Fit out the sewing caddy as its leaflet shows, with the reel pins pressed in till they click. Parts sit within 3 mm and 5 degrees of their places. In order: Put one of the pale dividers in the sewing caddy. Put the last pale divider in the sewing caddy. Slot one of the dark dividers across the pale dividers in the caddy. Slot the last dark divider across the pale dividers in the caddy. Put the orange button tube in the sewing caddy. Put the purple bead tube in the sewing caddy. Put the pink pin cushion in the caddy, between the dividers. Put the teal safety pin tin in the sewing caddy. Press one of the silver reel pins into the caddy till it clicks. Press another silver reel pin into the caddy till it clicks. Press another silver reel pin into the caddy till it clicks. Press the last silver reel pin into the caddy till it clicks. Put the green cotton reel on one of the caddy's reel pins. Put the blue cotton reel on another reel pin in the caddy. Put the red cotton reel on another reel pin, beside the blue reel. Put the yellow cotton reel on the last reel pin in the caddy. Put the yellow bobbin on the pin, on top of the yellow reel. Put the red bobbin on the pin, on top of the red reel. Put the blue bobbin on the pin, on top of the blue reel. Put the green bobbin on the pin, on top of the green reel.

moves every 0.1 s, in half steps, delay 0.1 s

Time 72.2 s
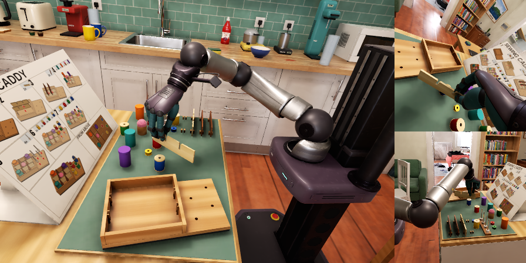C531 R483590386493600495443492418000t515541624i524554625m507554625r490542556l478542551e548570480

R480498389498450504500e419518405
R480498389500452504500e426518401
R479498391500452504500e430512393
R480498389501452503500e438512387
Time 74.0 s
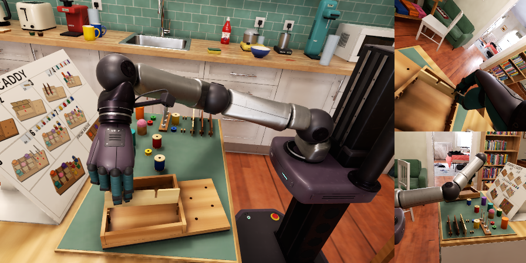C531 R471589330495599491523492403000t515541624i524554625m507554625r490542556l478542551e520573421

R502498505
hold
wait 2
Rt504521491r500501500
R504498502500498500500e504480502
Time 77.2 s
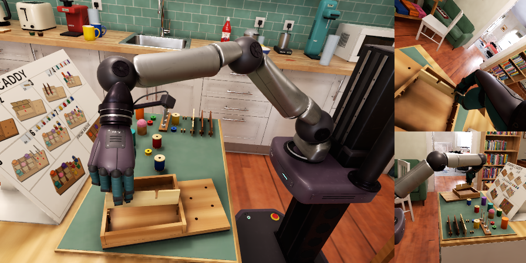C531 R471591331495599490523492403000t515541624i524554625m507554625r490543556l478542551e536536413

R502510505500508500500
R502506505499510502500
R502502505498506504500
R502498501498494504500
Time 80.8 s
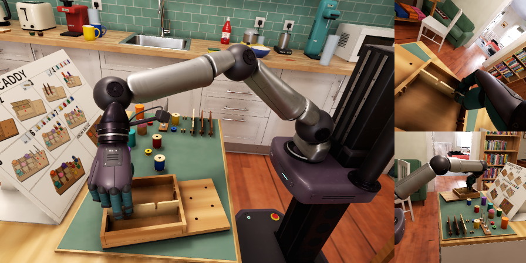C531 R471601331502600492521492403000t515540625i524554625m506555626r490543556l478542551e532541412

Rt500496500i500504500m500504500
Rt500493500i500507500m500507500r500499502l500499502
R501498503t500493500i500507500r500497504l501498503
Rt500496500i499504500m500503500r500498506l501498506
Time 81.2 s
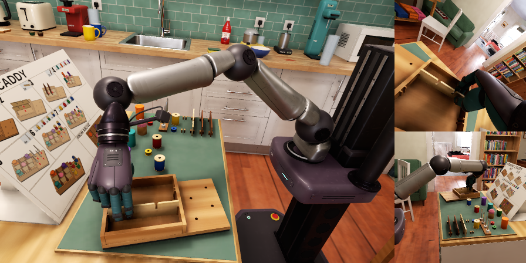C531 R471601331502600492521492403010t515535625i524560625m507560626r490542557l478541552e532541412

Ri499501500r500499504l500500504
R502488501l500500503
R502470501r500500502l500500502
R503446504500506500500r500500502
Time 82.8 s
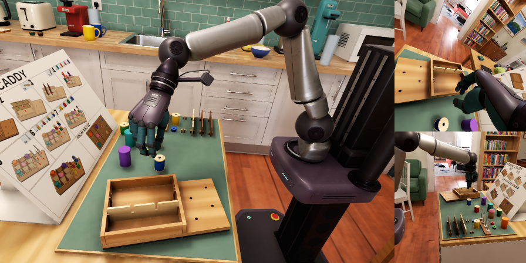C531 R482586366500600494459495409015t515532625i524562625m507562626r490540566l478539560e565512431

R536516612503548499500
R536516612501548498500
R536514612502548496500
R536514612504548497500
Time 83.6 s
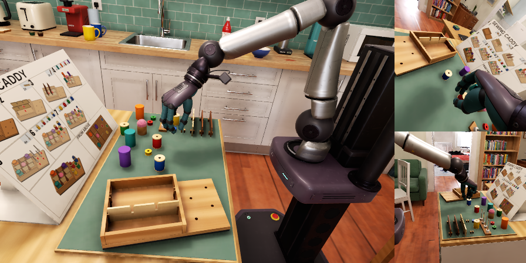C531 R493591403499600497418497443015t515532625i524562625m507562626r490540566l478539560e593502427

R538514611504548497500
R536514612504548497500
R536516612504548497500
R536516610503548499500
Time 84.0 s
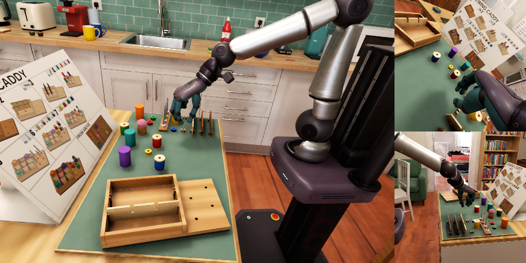C531 R499593421499600498405499468015t515532625i524562625m507562626r490540566l479539560e600501422

R536516607503546499500
R533512599503542499500
R529512586501536498500
R520508560501526498500
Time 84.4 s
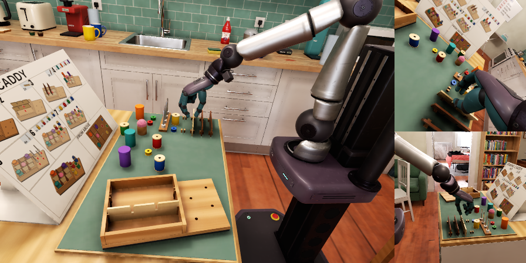C531 R504596438500600499400500493015t515532625i524562625m507562626r490540566l479539560e604501420

R512504533
hold
hold
hold
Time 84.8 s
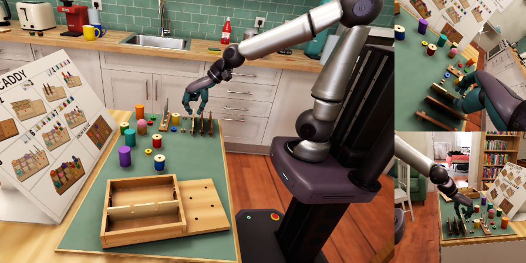C531 R506597444500600499400500501015t515532625i524562625m507562626r490540566l478539560e604501419

R502500501
hold
R502502501
R502514501501502503500
R499528502501502507500
R500536500502500510500
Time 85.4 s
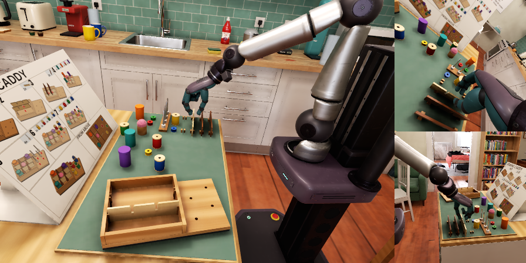C531 R506598444500600500400500502015t515532625i524562625m507562626r490540566l478539560e604501419

R500536500502500510500
R502532501
R502526501
hold
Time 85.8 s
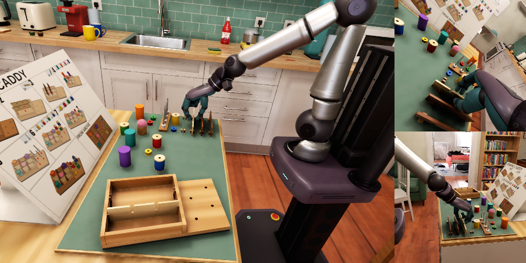C531 R506604444495600500400495502015t515532625i524562625m507562626r490540566l479539560e602501421

R502508501
R502502501
hold
hold
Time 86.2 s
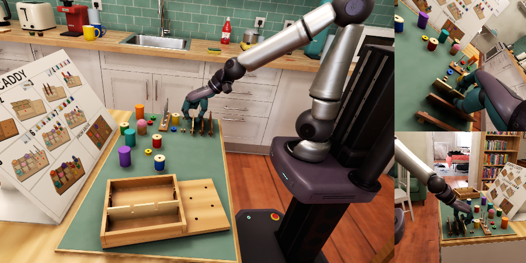C531 R506605444495600501400495502015t515532625i524562625m507562625r490540566l478539560e601501423

hold
hold
hold
R500500500
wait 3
Rt500506500i500495500m500494500
hold
Rt500506500i500495500m500494500
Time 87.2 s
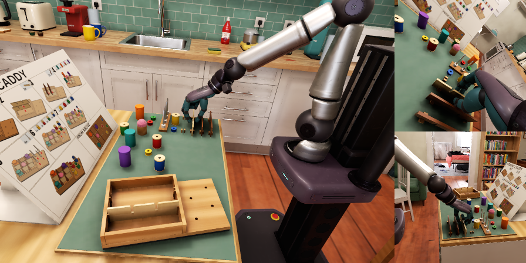C531 R506605444495600501400495502010t515534625i524560625m507559626r490540566l479539560e601501423

Rt500505500i500495500m500494500
Rt500505500i500495500m500494500
Rt500501500i500495500m500499500
Rt500507498i499498499m499496498
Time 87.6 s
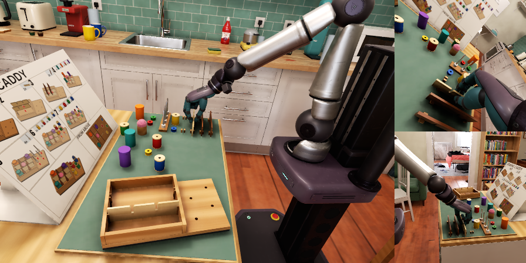C531 R506605444495600501400495502001t515538625i524554626m507554627r490540566l479539560e601501423

Rt501516494i499495497m499493495r500500498l501501498
Rt502523491i498492496m499489494r500500497
Rt503523490i498491496m499489494l501500497
R501496498i498490496m499488494r500500497l501500497
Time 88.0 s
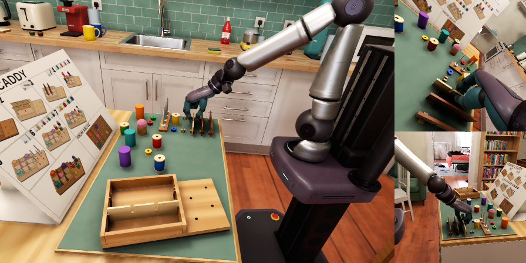C531 R506605444495600501400495502000t515540625i524554625m507554626r490541564l479540558e601501423

R501486498r500500497
R502474501l500500498
R502460501r500500497l500500498
R501450498
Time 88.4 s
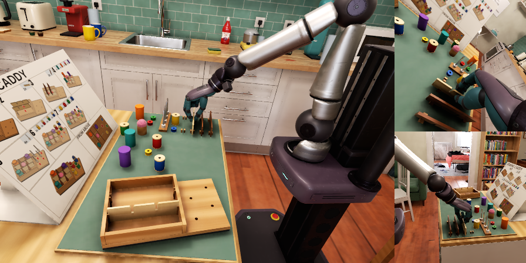C531 R506603444495600501400495502000t516540624i525554625m508554626r490540561l479539555e602501422

R497442489r500501497l500501498
R495444479
R492452473
R493464471r500501498l500501498
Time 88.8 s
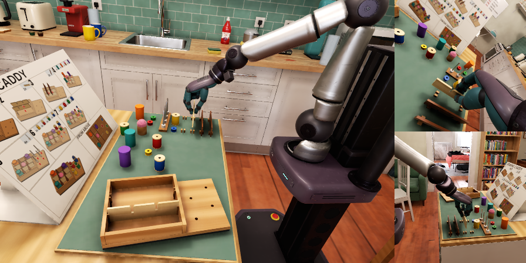C531 R505594442495600501400495502000t516540624i525554625m508554626r490541558l479540553e606501417

hold
R498490490
Rr499502499
hold
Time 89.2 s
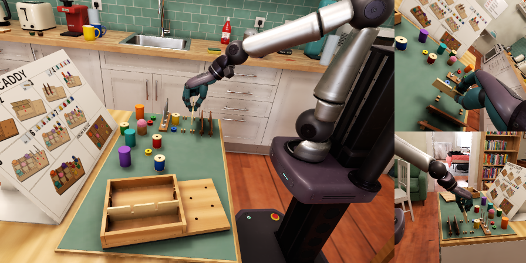C531 R504591439495600501400495502000t516540624i525554625m508554626r490542556l478541551e609501415

hold
R495498479500488500500
R490498459500476500500
R484498437501464503500
R480500426501456503500
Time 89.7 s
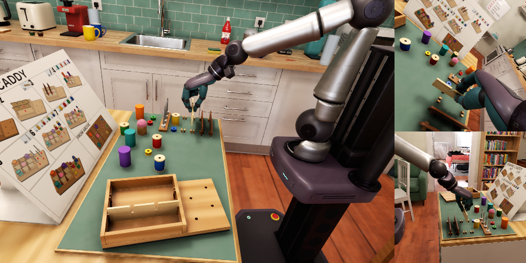C531 R504591436495600500400495497000t516540624i525554625m508554626r490543556l478541551e608501416

R478498418501454503500
R477498415501452503500
R477498415499452502500
R479500416499452502500
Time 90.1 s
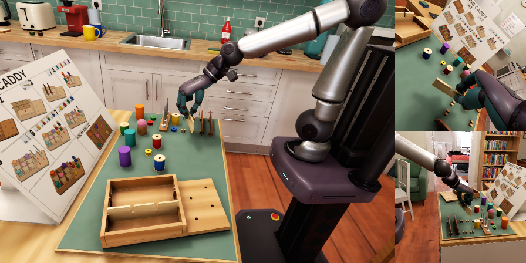C531 R500591423494600500404494472000t516540624i525554625m508554626r490543556l478541551e606501418

R479498416501452503500
R479498416501452503500
R477498415501450503500
R478498418499452502500
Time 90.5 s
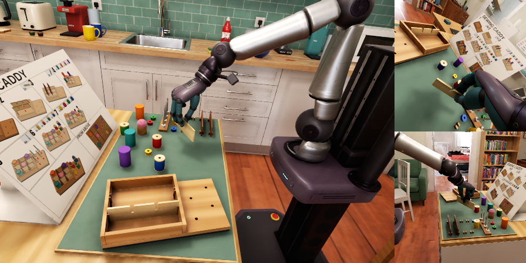C531 R496591409493600499415493447000t516540624i525554625m508554626r490543556l478541551e600501422

R479498416499452502500
R479498416501452503500
R480498414501452503500
R479498416501452503500
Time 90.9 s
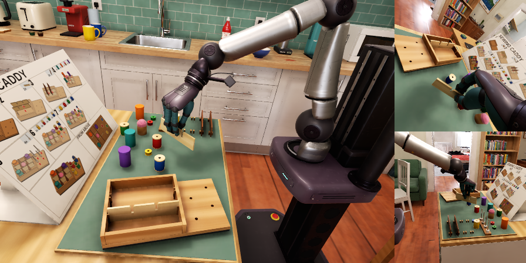C531 R492591395493600497433493426000t516540624i525554625m508554626r490543556l478541551e591502427

R479498416501452503500e426524528
R478498418499452502500e422528524
R479498416499452502500e418532518
R479498416501452503500
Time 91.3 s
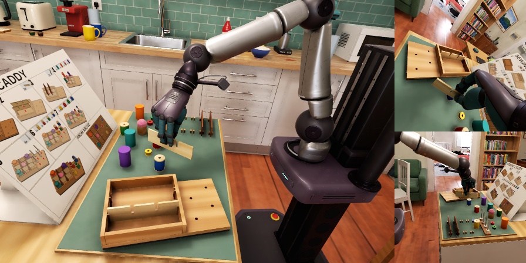C531 R489591381493600496456493411000t516540624i525554625m508554626r490543556l478541551e580506431

R479498416501452503500
R479498416501452503500
R479498416499452502500
R479498416501452503500t503522491m497487493
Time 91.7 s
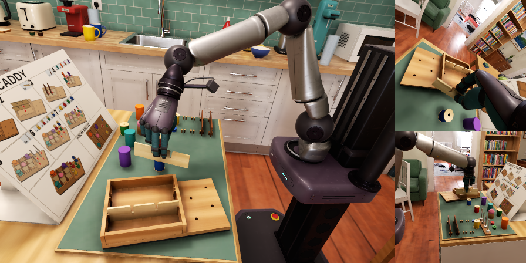C531 R485590367493600495482494402000t516540624i525554625m508554626r490543556l478541551e566511431

R479498416501452503500
R478498418501452503500
R480498423499456502500
R483500434499462502500t504522491m499489494
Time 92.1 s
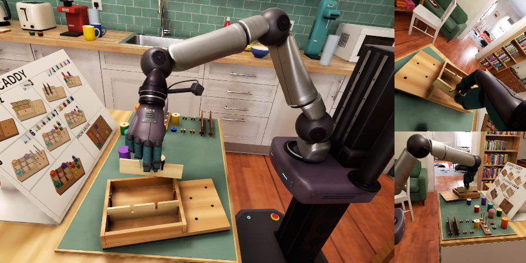C531 R481590353493600493509494401000t516540624i525554625m506553626r490543556l478541551e552520427

R490500459500476500500
R497498480
R500498496
hold
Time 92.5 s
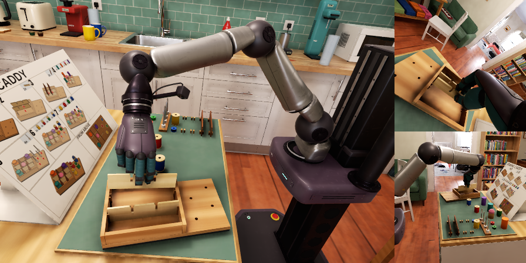C531 R479591345494600493526494404000t516540625i525554625m504553625r490543556l478541551e544527421

hold
hold
R502502501501496503500t502522491i497490496
R501506503500492504500
R502510501
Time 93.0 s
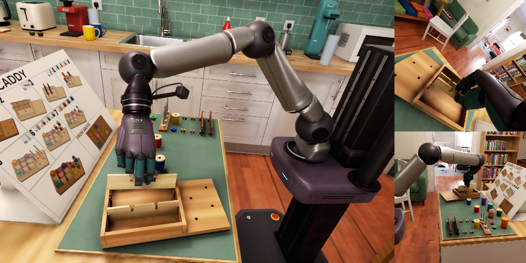C531 R478591344494600493527495404000t516540624i524554625m504553625r490543556l478541551e544527421

R501510503501500503500
R501512503502504501500
R501510503500508500500
R504508502499508502500
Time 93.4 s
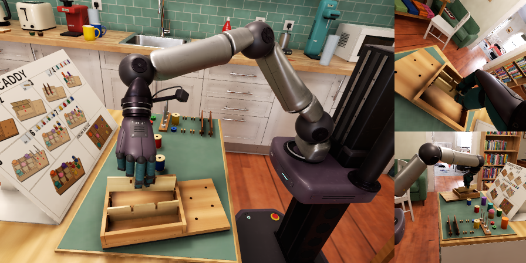C531 R478593345493599493528495404000t516540624i524554625m504553625r490543556l478541551e544527421

R504504502498510504500
R504500502500496504500
R504498502499482502500
R501498503500480500500t501522491i497489496
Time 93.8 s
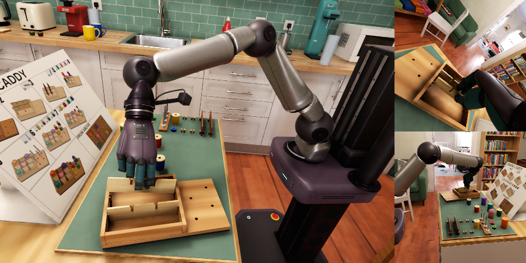C531 R478594345491599493526495404000t516540624i524555625m504553625r490543556l478541551e545526422

R501500503
R501502503501500498500
R504502502501510494500
R501504503503512490500
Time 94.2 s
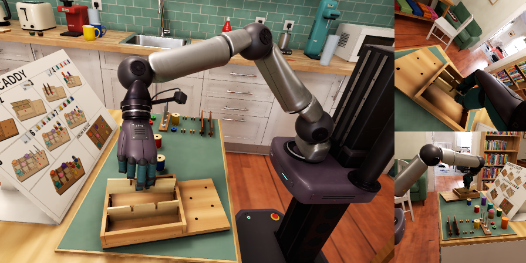C531 R478594345492599492532495405000t515540624i523555626m504553625r490543556l478541551e543528421

R501504503503510490500
R500504500502502492500
R503502499501496494500
R503502499
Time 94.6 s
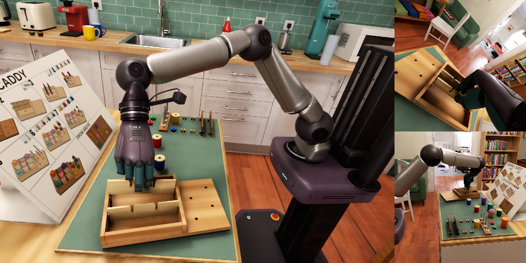C531 R478595345497600494527495404000t515540625i523554626m504553625r490543556l478541551e542529421

hold
R504502502501500498500
R503500504501504498500
R503502504
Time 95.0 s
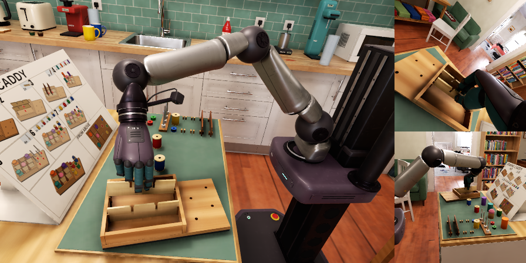C531 R478595344498600494529495404000t515540624i523554626m504553625r490543556l478541551e541530420

R501504503t501522491i498488495m501490495
R502508501500500500500
R502512501499498497500
R502514501
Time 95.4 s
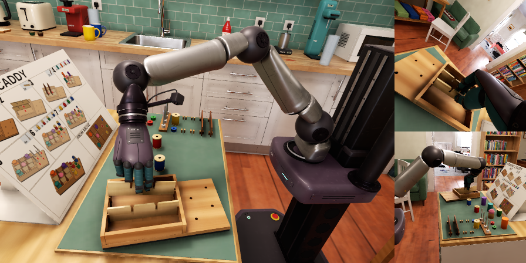C531 R478596344499600495528495404000t515540625i524554626m506553625r490543556l478541551e541530420

R499514502
R499514502500500500500
R501514503
R501498503m500491496
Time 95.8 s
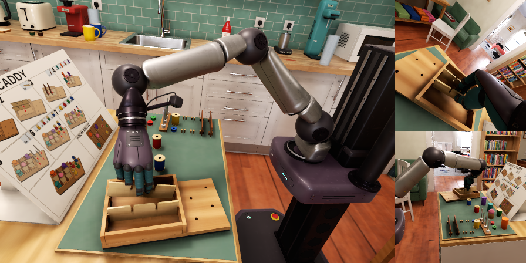C531 R478598344500600494528495404000t515540625i524554626m506553625r490543556l478541551e540531420

hold
hold
hold
hold
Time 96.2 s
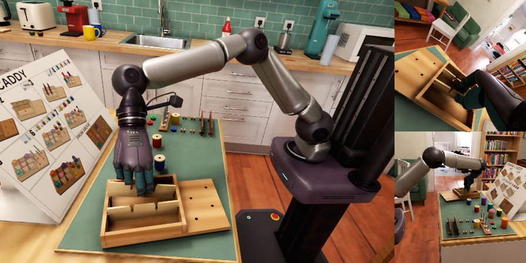C531 R478598344500600495528495404000t515540625i524554625m507553626r490543556l478541551e540531420

hold
R502490501t500523490i496487494
R502480501t501524489
R502466501
R504456502m498490495
R504452502t502524489m498489494
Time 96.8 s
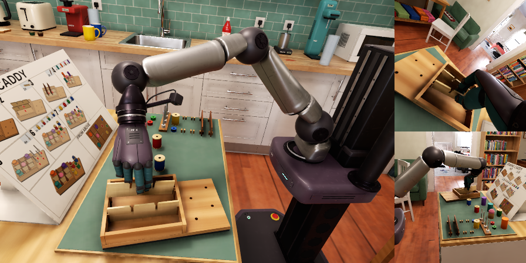C531 R478595344500600495528495404000t514540624i523553625m507554626r490543556l478541551e540531420

R501452503
R501466503
hold
hold
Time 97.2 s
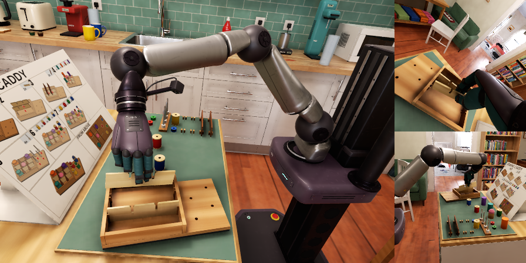C531 R478588344500600495528495404000t514540624i523553625m506554626r490543556l478541551e542529419

R504498502
R504498502
hold
R500498509t503521491i498490495m500490495
R497500523t503518493i498491496m500491496
R494500537t503517494m500492496
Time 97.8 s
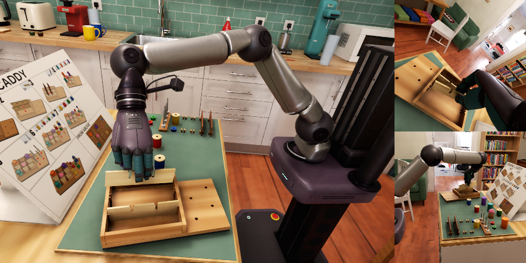C531 R478588345500600495528495404000t514540624i523553625m506554626r490543556l478541551e542529419

R491502552501500498500t502515494i499492497
R490502556t502515495m499493497
R490502553t502514495i499493498
R494500542499500497500i498493497
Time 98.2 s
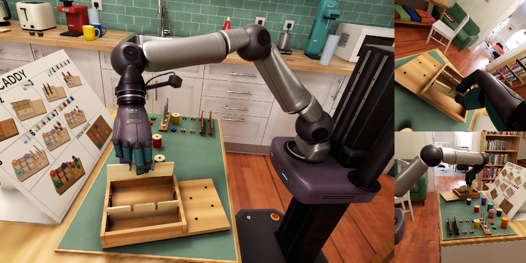C531 R477588351500600495528495404000t514540624i523554625m507554626r490543556l478541551e542529422

Rt502513495
hold
Ri499494498
hold
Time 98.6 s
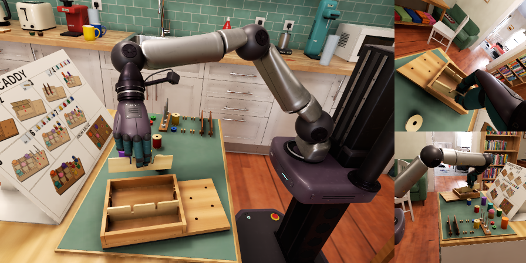C531 R476588356502600495528494404000t514540624i523554625m507554626r490543556l478541551e542529424

hold
R501504503t501511496i499494498m499495497
R501508503t501510497i499495498
R501512503
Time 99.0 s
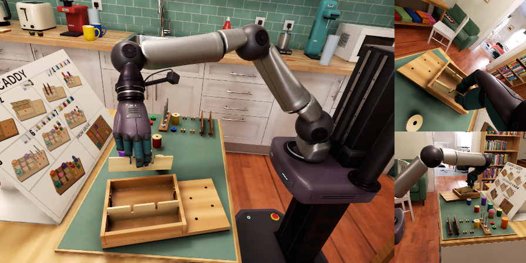C531 R475588356502600495528494404000t515540624i523554625m507554626r490543556l478541551e542529424

R504512502t502509497i499496498
R504512502r500500501
R502512501l500500501
R501512503m500496498r500499501
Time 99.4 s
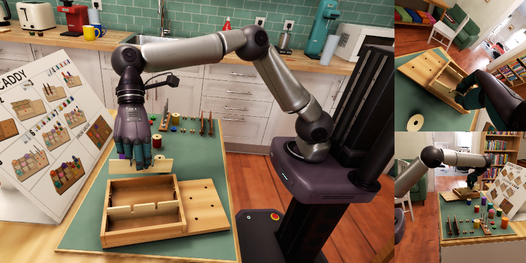C531 R476591357502600495528494404000t515539624i523554625m507554626r490543556l478541551e541530425

R501512503t501508498i499496499
R502510501
R502510501r500500501
R502512501l501500501
